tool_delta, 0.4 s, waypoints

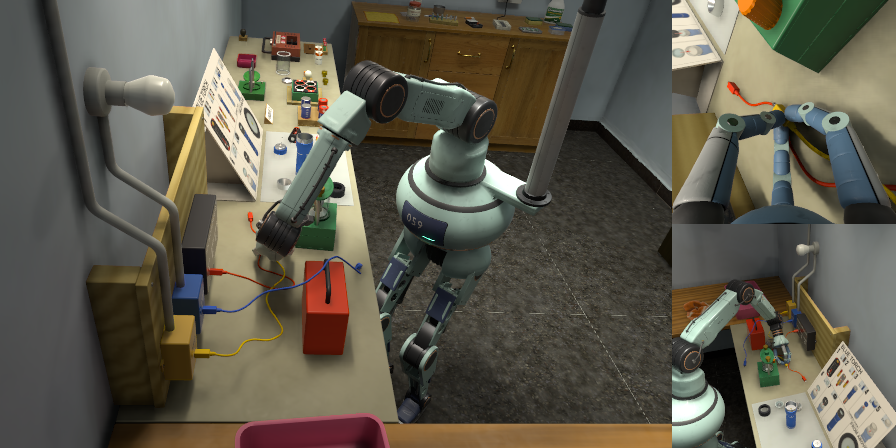R -76 851 1070, -10 68 72, 10 73 -68, 5, tips 0 -7 142, 12 3 145, -12 3 145. Base. Camera 874, 6 59 81, 100 -10 0

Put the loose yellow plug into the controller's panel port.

R500486487500500500495t500505497i483494491m517494491 B500500500
